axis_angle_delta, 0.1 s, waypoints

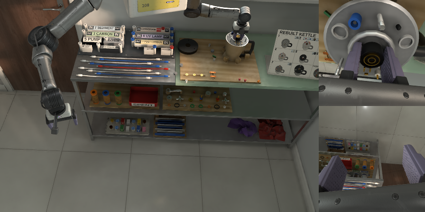R 490 -538 364, 0 0 -100, 0 -100 0, 94. L -47 591 193, -1 0 -100, 29 96 0, 34. Base. Camera 1278 -337 1456, -57 17 -80, 26 97 2

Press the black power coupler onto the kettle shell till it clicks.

right position: 0.0 -0.1 0.1
left position: 0.0 -0.1 -1.6; rotation: -0.56 -0.73 -0.39 0.4; gripper: 2.8
base: 0.0 0.0 0.0
